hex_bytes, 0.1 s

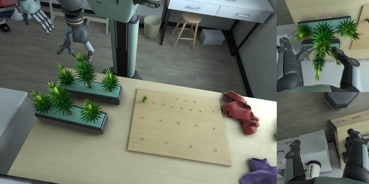R -514 553 772, 0 100 0, 95 0 -32, 126, tips 0 -75 145, 23 74 147, 0 74 147, -23 74 147. L -212 492 494, -6 99 -11, 95 2 -32, 48, tips 0 34 145, 23 -93 137, 0 -31 146, -23 -92 138. Base. Camera 805, 7 84 55, 100 -8 0

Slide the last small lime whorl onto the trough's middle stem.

80080080080080080000080080080080080080080080080080080080080380281A800800800BD9800800800800800800800800800800800800800800800
